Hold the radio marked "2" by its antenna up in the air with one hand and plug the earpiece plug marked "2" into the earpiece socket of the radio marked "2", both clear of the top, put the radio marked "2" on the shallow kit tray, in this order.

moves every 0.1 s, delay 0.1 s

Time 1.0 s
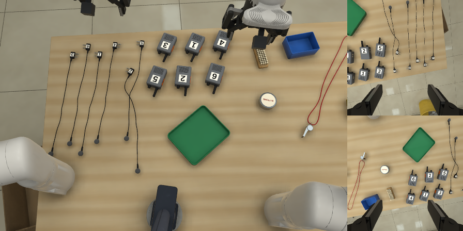C571 R546663356500600500401500514085e586563292 L454672384500600500401500514085e398572332

hold
R499502500500503500500 L500502499500498500500
R497505499501508500493 L501505498500496499493
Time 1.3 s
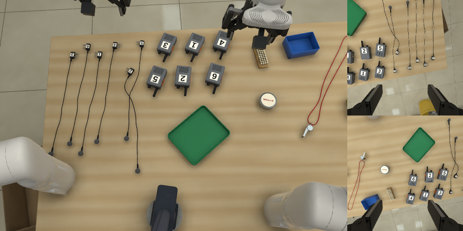C571 R546663356500600500401500515085e586563292 L454672384500600500401500514085e399572332

R493510498502515500500e490498496 L503509497499492498500
R490513498503522500500e482496492 L503513496499488497500
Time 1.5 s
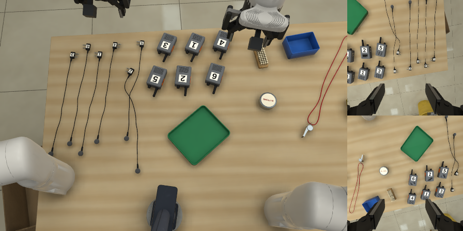C571 R545666356500600501404500527078e584563291 L455674383501600500400501507078e399572332

R489515499503526500494e478496491 L505516494498487497493
R490515498503526501500e479497491 L504516494498487497500
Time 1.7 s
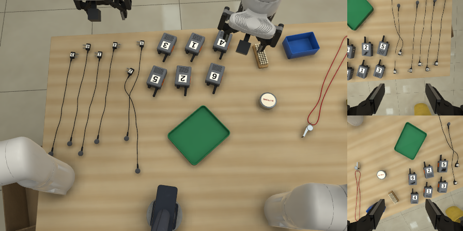C571 R542669356501600503411499545072e579562289 L456678382504600499400504497071e399572332

R490515498504526501494e481497491 L504515494498487497494
R489514498504526501500e481498491 L504515495498486497500
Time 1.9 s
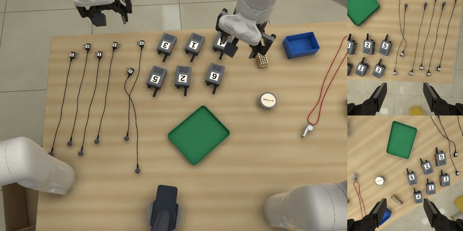C571 R541672355501600505419498558069e577562289 L456681381505600498401505490068e399572333

R489515497503525502500e481499493 L504515495498487497500
R490515498504525502495e481499493 L505515495498487496494
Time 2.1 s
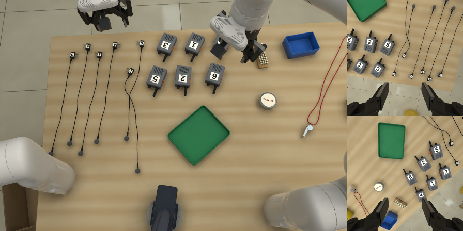C571 R538675355501600507432496573066e572561287 L457684380508600497403507479065e399572333

R490516498504526502500e481500493 L505515494498487497500
R489516498504526503494e480501494 L504516495498486497494
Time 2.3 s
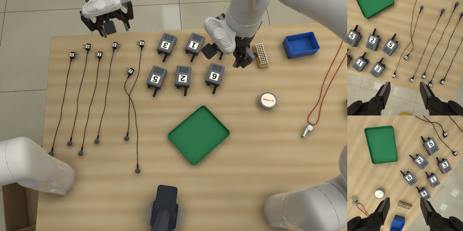C571 R535679354501599510452492587061e566561285 L458688379511599496406509466059e399573334

R489516498504526503500e479501494 L505516494498486497500
R489516497504527503500e477502493 L504516494497486497500
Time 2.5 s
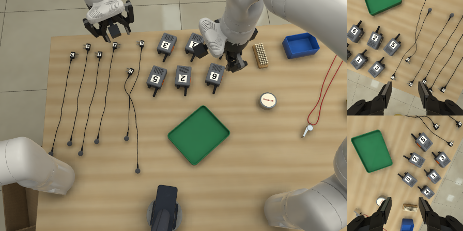C571 R534682354501599512466489594055e564561285 L459691378513599496410510459053e399573334

R489517497504527503494e474503493 L505516494497486497494
R488517498504528504500e472504492 L505517494496485497500
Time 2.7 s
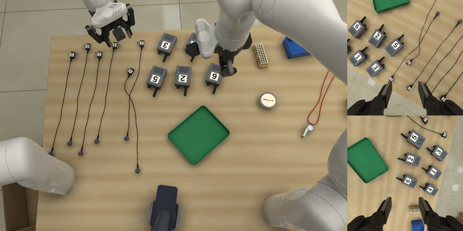C571 R531686353502599514487486598052e558562284 L461695376516599495415511449050e399573335

R487518498504529505494e469506491 L505517494496485497495
R487520497504531505500e464508489 L505518493496484497500
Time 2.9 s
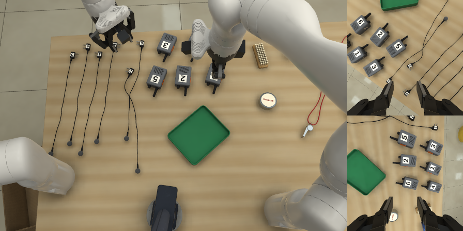C571 R528690353502599517510483598046e552563282 L462699375518598493422511439044e400574337

R487520497505532506495e460511487 L506519493496484497494
R487519497505531506500e458513485 L505519494495484497500
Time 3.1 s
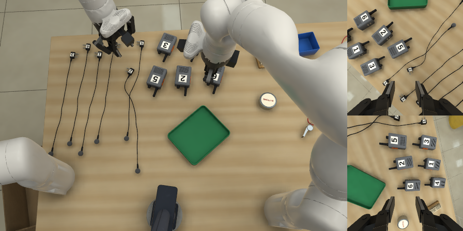C571 R525694352502598519534482592040e544565280 L463703373521597493430510429039e400575338

R488518498505529506494e461515486 L504518494495485497495
R487518498505529506500 L504517494495485497500
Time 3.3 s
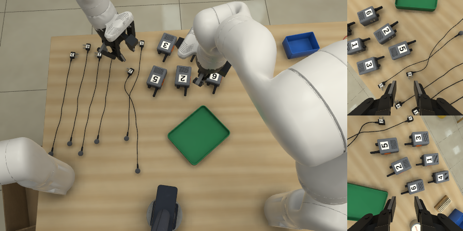C571 R522699352502597523560481578032e531569275 L464708372525596491442508419031e400577341

R488519498505530507495 L505517493495487498500
R487520497505531508500 L504517496496489498500
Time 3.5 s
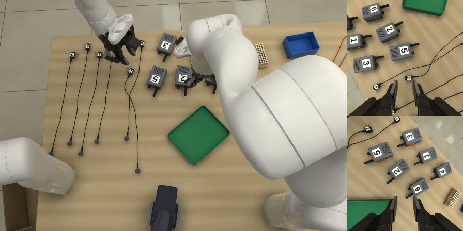C571 R519703351503597526577482561027e524573274 L465712371527596490451505413031e401579344

R487521497504531509497 L503516496497491498500
R486521497504529509500 L502515497498492499500
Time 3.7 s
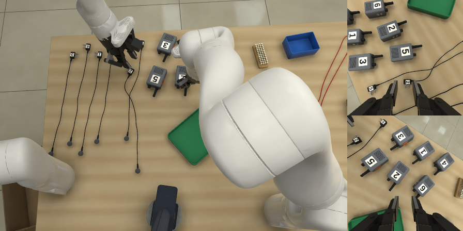C571 R516708351503596528591486540024e518576272 L466716370530595490457503410031e400581346

R489522498505528508500e471521492 L503514497498494499500
R489524497504526508500 L502515497498495499500
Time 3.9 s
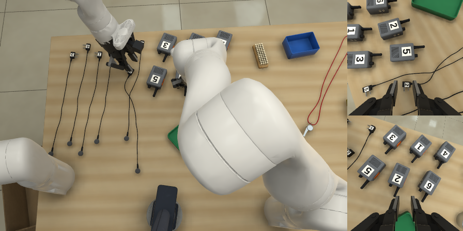C571 R514712350503595530597490524024e516578272 L466718369530595490461503408031e401582347

R490524498504522507500 L501514498498494499500
R493519499503517506500 L501510499498495499500
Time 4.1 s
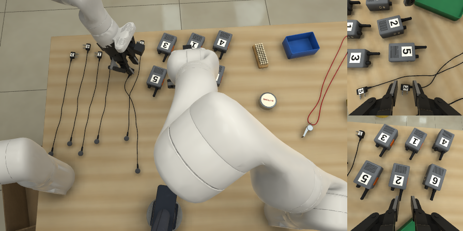C571 R512717350504595532600495504024e509583270 L467721369531594489465501406031e401584349

R495513498502511504500 L501507498
R498505500501506502500 L501503499500499500500
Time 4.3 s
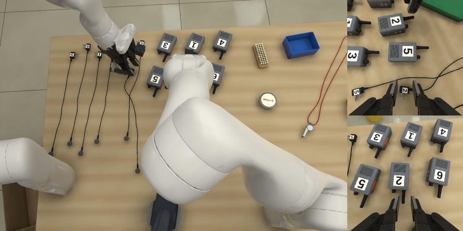C571 R510721350504594534600499492024e505587270 L467723368533594489468500405031e401585351

hold
hold
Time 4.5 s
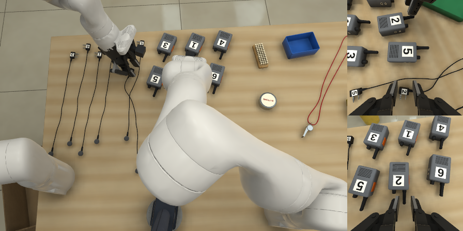C571 R510722350504594534599500489024e504588270 L467724368533594489468500405031e401586352

R500500500
hold
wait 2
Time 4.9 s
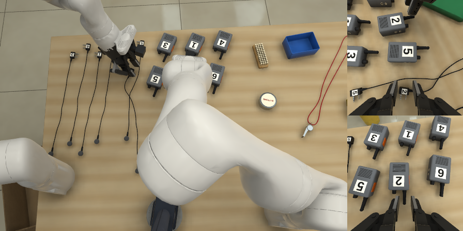C571 R510722350504594534599500489024e504588270 L467724368532594489468500405031e402586352

R499504500 L499504501
R499507500 L499508502
R500510500 L499511501
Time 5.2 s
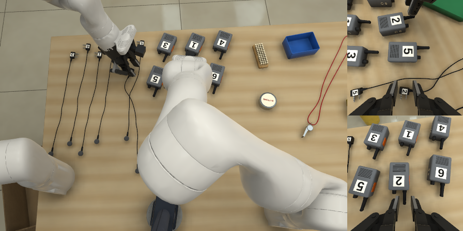C571 R510723350504594534599500489024e503589271 L467725368532594489468500405031e402587353

R500511500500500501500 L499510501500501500500
R500511500 L499508501
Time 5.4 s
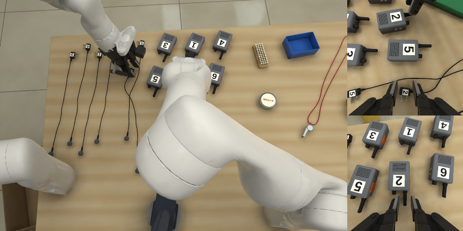C571 R510725350504594534599500489024e503589274 L467727369532594489468500405031e402588355

R500509500 L499505501
R500507500 L499503500
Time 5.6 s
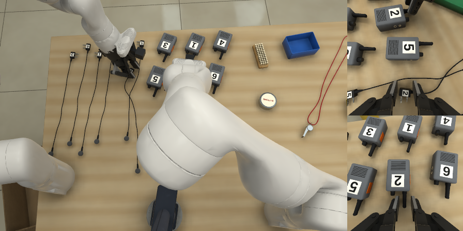C571 R510727350503594534599500489024e503589275 L467729369532594489467500405031e402589355

R500505500 L499502500
hold
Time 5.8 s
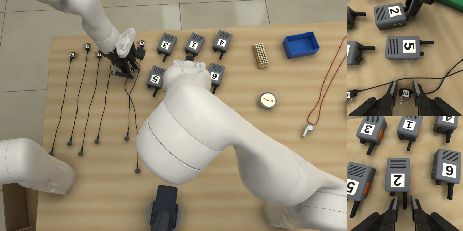C571 R510729350503594534599500489024e503590276 L466729369532594489467500406031e402590356

hold
R500500500500500500493 L499500500500500500496
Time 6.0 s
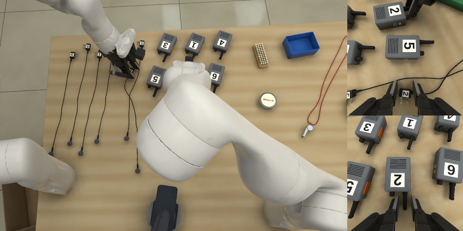C571 R510729350503594534599500489024e503590277 L466730369532594489467500405031e402590356

hold
hold
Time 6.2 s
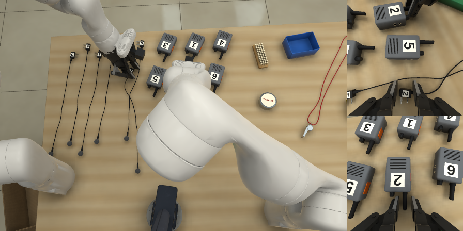C571 R510729350503594534599500489024e503590277 L466730369532594489467500406031e402590356

hold
L501500500
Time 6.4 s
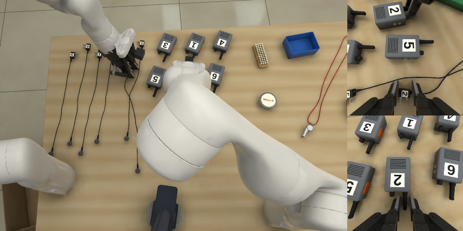C571 R510729350503594534599500489017e503590277 L466730369532594489467500405027e401590356

R500500500500500500494 L501500500500500500497
hold
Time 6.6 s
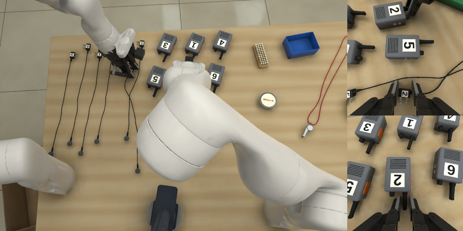C571 R510729350503594534599500489013e503590277 L466729369532594489467500405025e401590356

hold
hold
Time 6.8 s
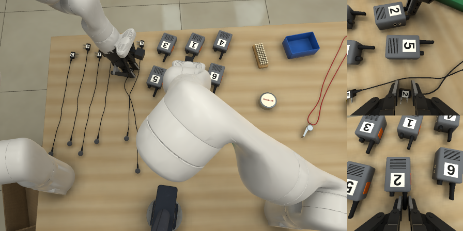C571 R510729350503594534599500489011e503590277 L466729369532594489467500405024e402590356

R500500500500500500489 L500500500500500500496
hold
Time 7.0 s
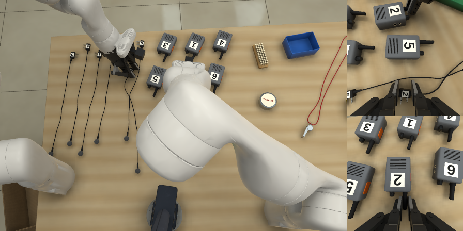C571 R510729350503594534599500489008e503590277 L466729369532594489467500405024e402590356

hold
hold
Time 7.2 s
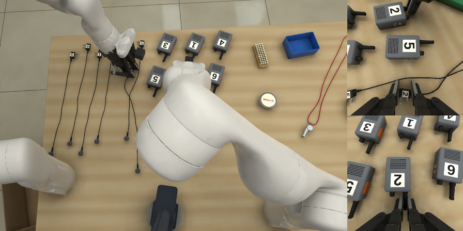C571 R510729350503594534599500489007e503590277 L466729369532594489467500405023e402590356

L500500500500500500490
hold
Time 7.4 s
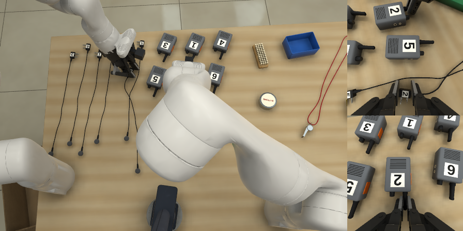C571 R510729350503594534599500489007e503590277 L466729369532594489467500405023e402590356

hold
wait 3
R500495500 L499495499
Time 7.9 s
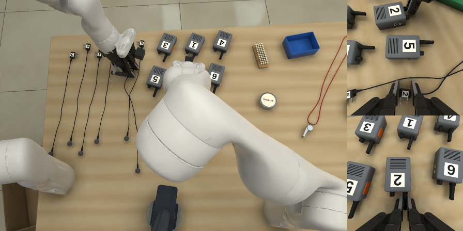C571 R510729350503594534599500489007e503590277 L466729369532594489467500405023e402590356

R500489500 L498489497
R498480500500501501500 L497480496500499500500
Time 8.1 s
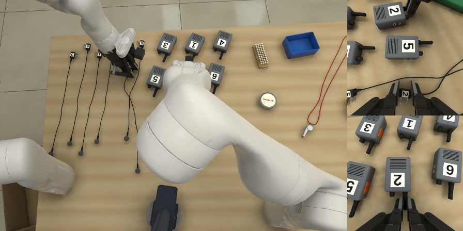C571 R510727350503594534599501489007e504589275 L466727368532594489467500405023e401588354

R496475499499501502500e506490482 L496475494498498498500
R489474498498503507500e515484489 L493473494495495494500
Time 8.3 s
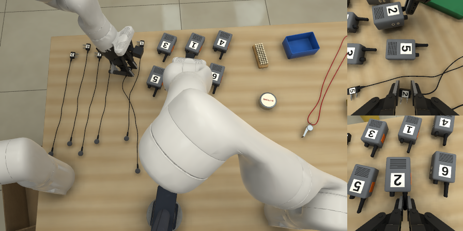C571 R509722349502594533599502488007e505587271 L465721367533594489469500405023e398584349

R483478496496505512500e524479501 L491475493491491489500
R476481494495507517500e532476512 L489477495487488485500
